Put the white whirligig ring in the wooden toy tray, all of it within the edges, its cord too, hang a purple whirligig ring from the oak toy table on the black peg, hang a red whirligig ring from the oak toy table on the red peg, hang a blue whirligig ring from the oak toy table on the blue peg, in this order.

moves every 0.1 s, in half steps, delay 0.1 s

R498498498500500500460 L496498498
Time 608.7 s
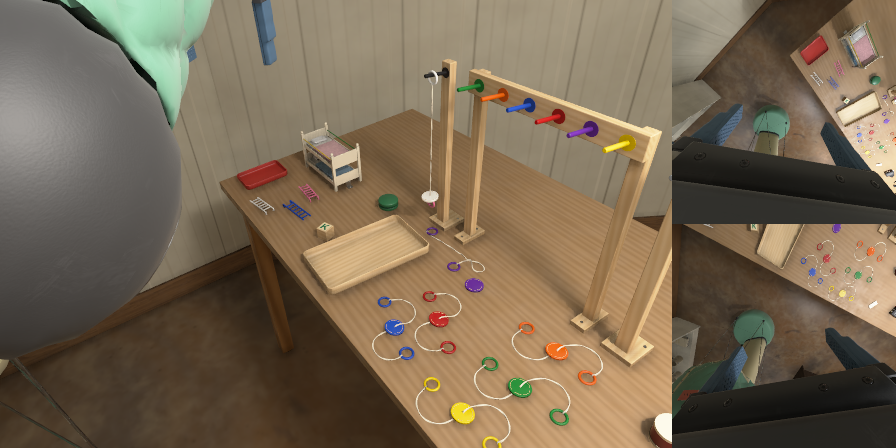C537 R463552408500600500594500466110e471519284 L380548547500600500594500466110e259509511

R498498500502500498460
R500502506504502496460
R509508515510504493461 L496496498
R518518525515506489500
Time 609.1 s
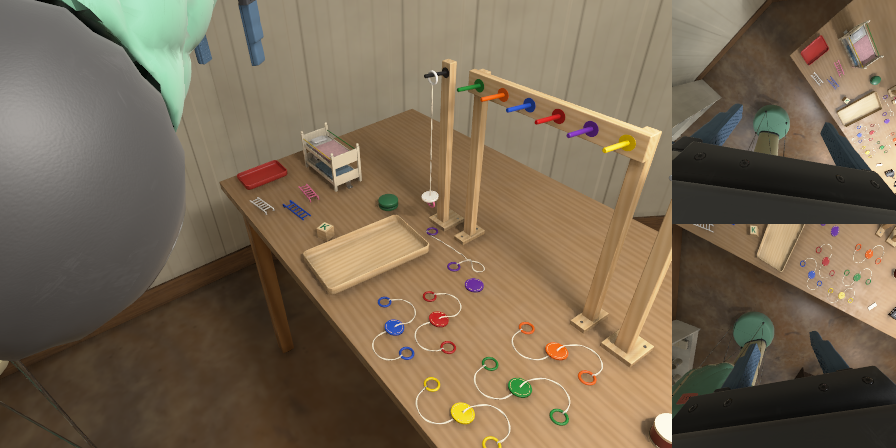C537 R464553409502600502594499465070e471519284 L380548547500600500594500466110e259509511

R524526535521508483500
R531530542525510478500
R533534548527512478500
R533534550527512478500
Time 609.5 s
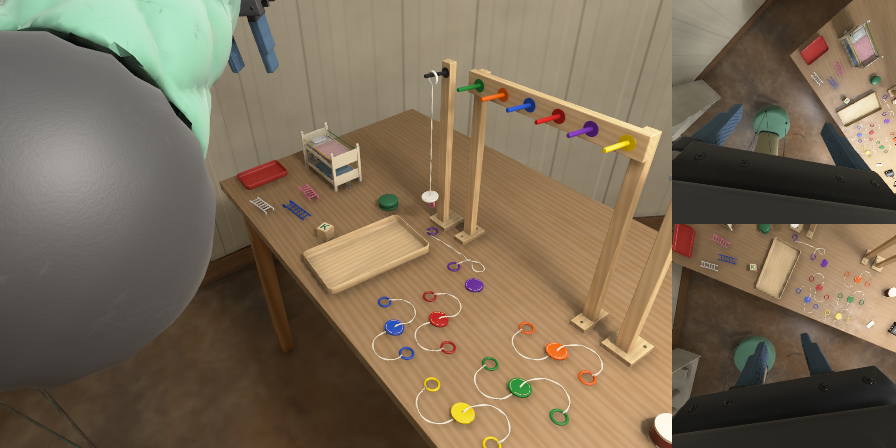C537 R470559418515597517591493458046e473522284 L380548547500600500594500466110e259509511

R535534550529510476500
R535536550529510476500
R535536550529512476500
R535534548529512476500
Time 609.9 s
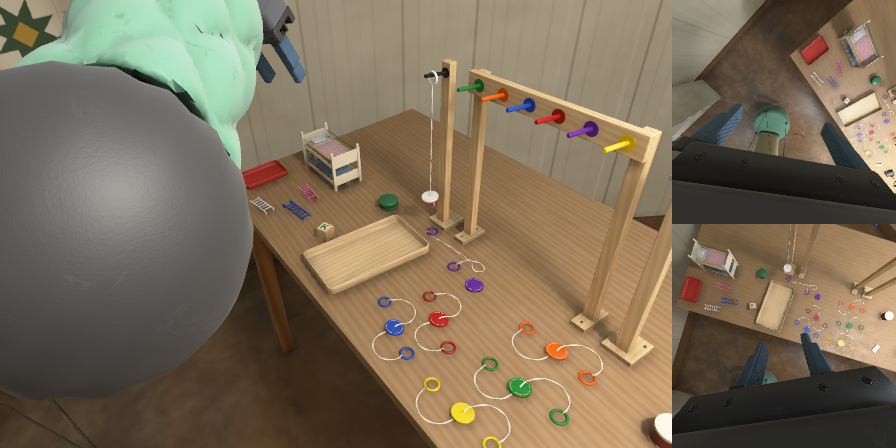C537 R478567429532589534585488449046e476525285 L380548547500600500594500466110e259509511

R535534548529512476500
R533534550529512476500
R535536550529512476500
R535536550529510476500
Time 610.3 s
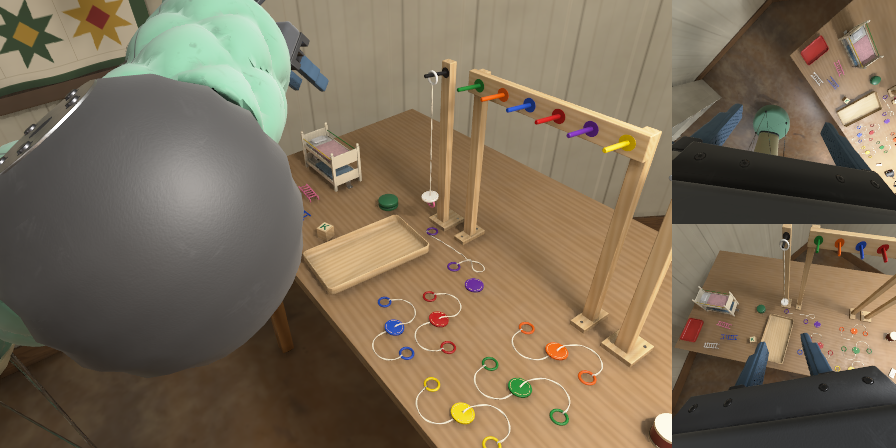C537 R487575440550573546578486439046e480528289 L380548547500600500594500466110e259509511

R535534548529510476500
R535534548529512476500
R535534548529512476500
R537534550529512476500
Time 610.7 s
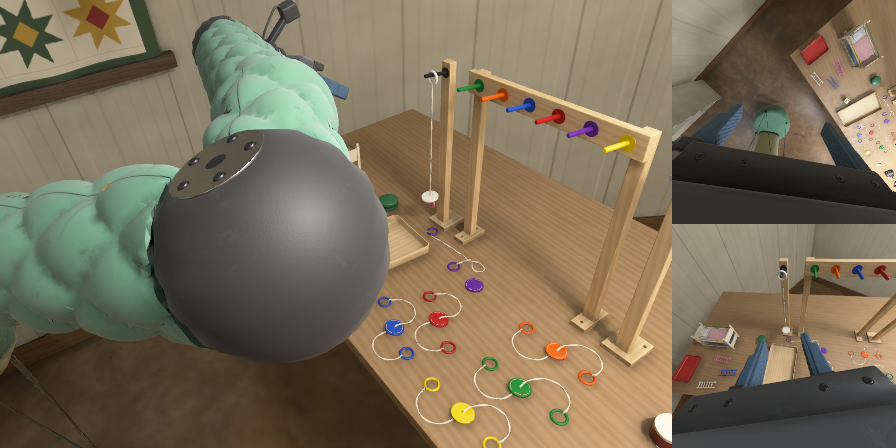C537 R495584451564553555570487430046e489539297 L380548547500600500594500466110e259509511

R541534551529512476500
R547534553529512476500
R558532556529512476500
R566530558527512478500
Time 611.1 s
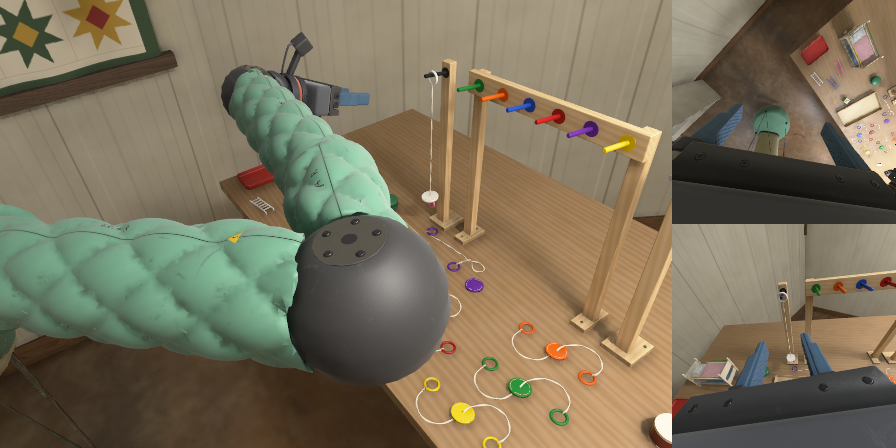C537 R507592465577527557561492421046e502570312 L380548547500600500594500466110e259509511

R570526558525512478500
R576522557523510481500
R571516550519508483500
R563510542515506487500
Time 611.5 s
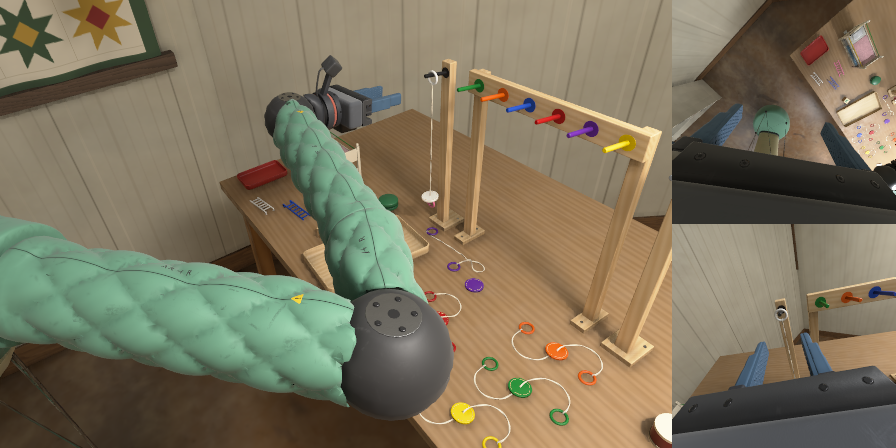C537 R521597476583509555555497417046e504594321 L380548547500600500594500466110e259509511

R548504531511504491500
R531500518508504494500
R514498507504502496500
R504496502
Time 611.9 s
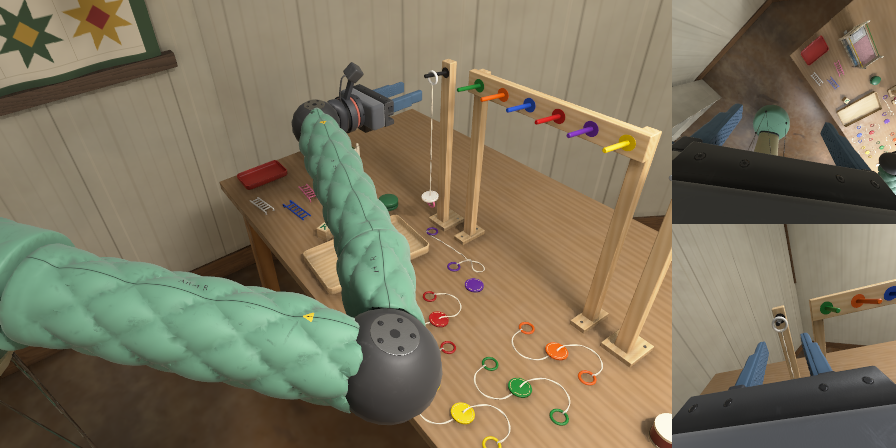C537 R531599482585500552552500415046e503608328 L380548547500600500594500466110e258509511

hold
hold
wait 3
R496492496
R496490494
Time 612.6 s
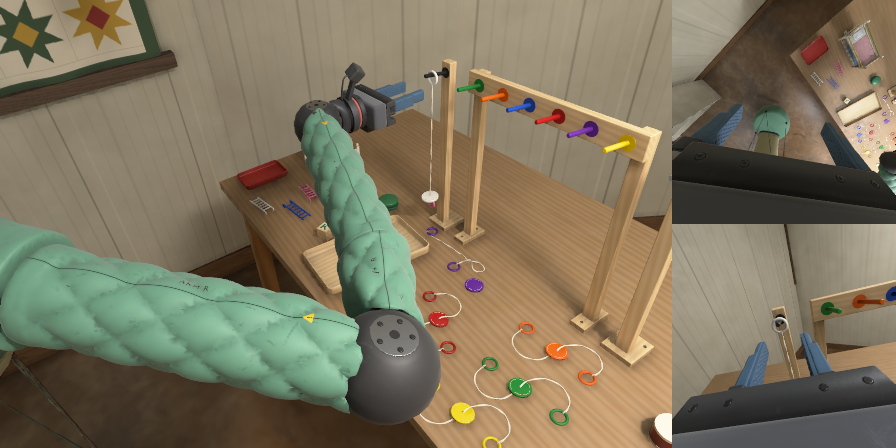C537 R531599483585500553553500415046e503609329 L380548547500600500594500466110e259509511

hold
hold
hold
R502496504
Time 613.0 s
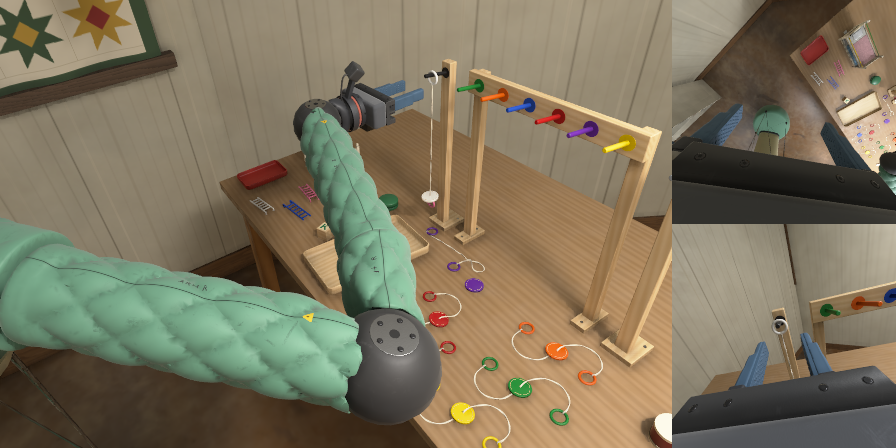C537 R531598482585500553553500415046e503609329 L380548547500600500594500466110e259509511

R511494511
R523494521
R534494528500502500500
R538494530
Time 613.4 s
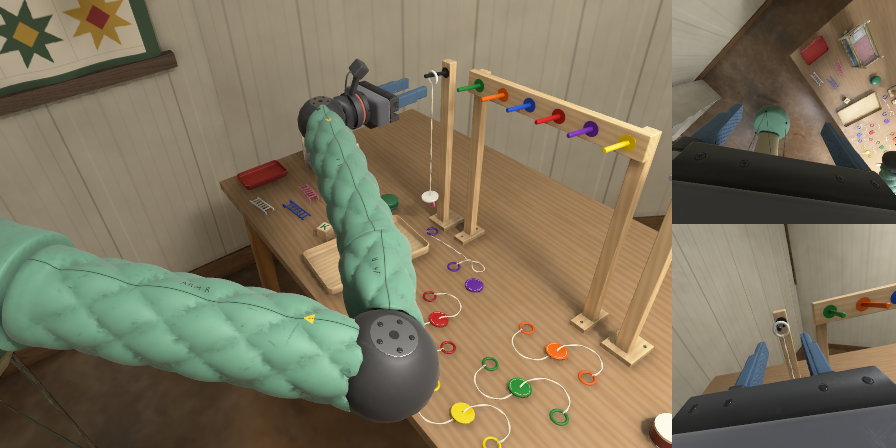C537 R535598486585500552552500415046e503614333 L380548547500600500594500466110e259509511

R536494526
R527494516e498522530
R515494509
R506494504
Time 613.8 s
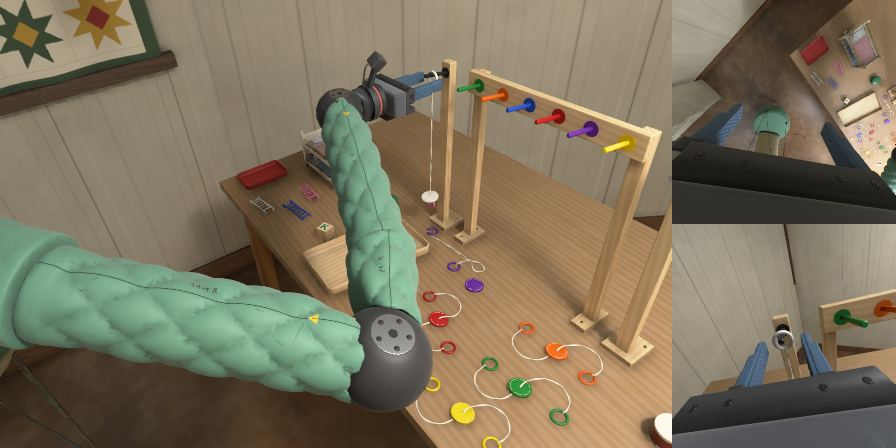C537 R542598491586500552552500414046e503617337 L380548548500600500594500466110e259509511

hold
hold
L498498498
R498496498500500500460
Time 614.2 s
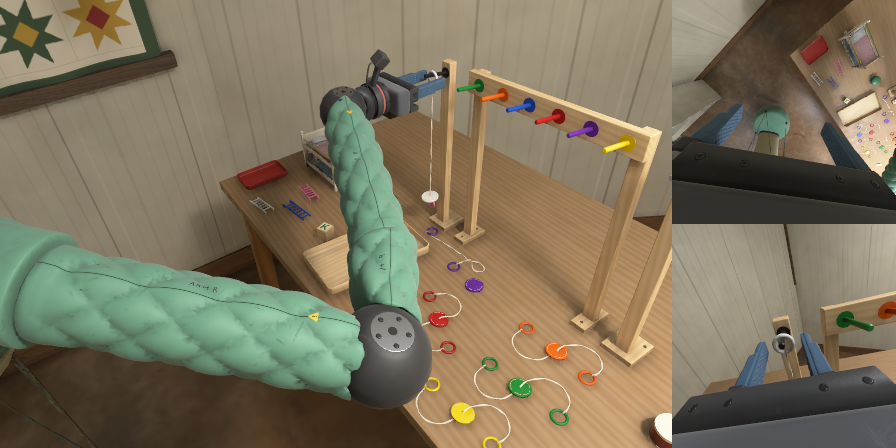C537 R543598492585500552552500415046e503617338 L380548547500600500594500466110e259509511

R498496498500500500460
R496496496500500500460
R496496496
R498494498500500498471
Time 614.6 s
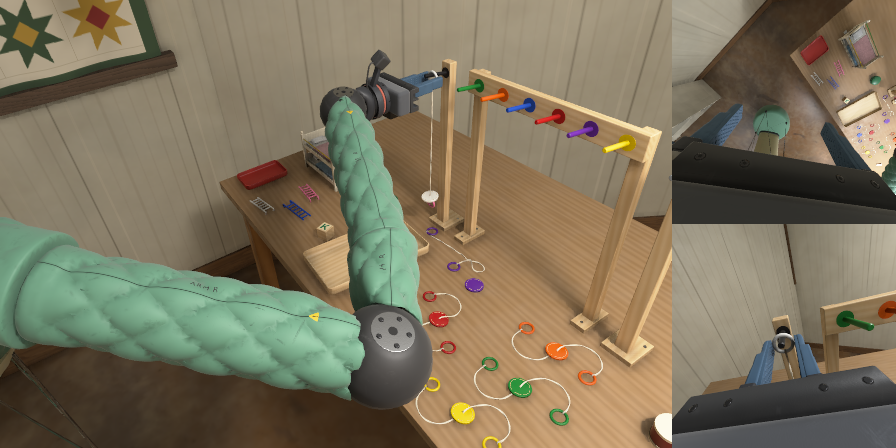C537 R543598492585500552552500415029e503617338 L380548547500600500594500466110e259509511

R498496498
hold
hold
hold
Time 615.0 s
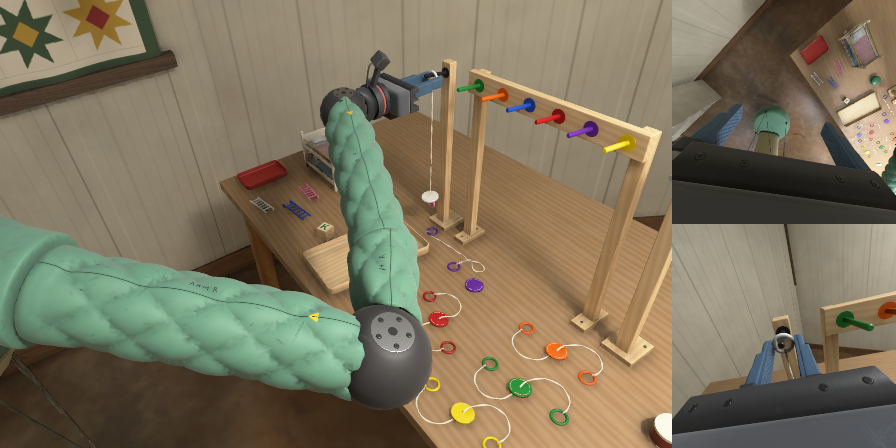C537 R543598492585500552552499415029e503617338 L380548547500600500594500466110e259509511

hold
R490488493502500502500
R479482487
R462482476
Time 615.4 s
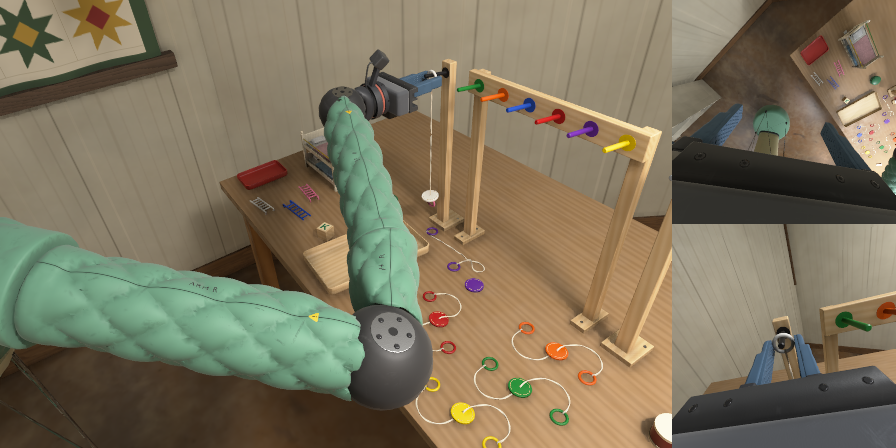C537 R542597491585500552552501415029e503617338 L380548547500600500594500466110e259509511

R446488467498500502500
R437510462493500510500
R437536460489502521500e501486484
R446562465484502527500e500494494
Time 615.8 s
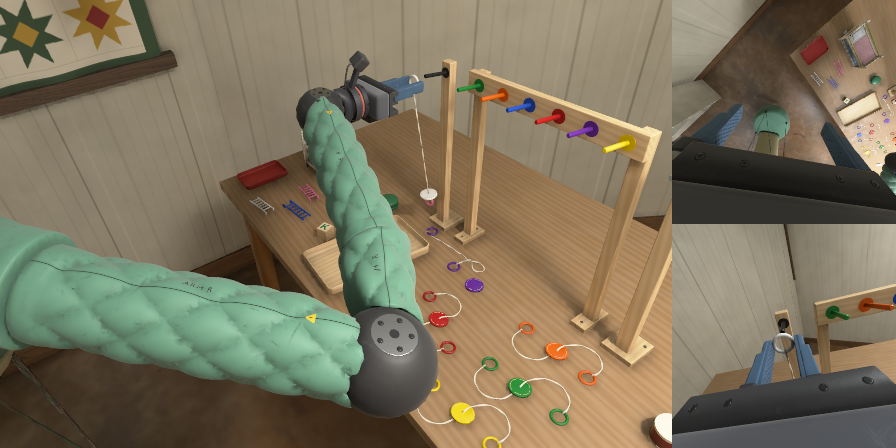C537 R531598484585506552552501415029e503612332 L380548547500600500594500466110e258509511

R456574475482502533500e498508502
R465578480482502535500e498516506
R467580482480502535500
R465578482480500533500
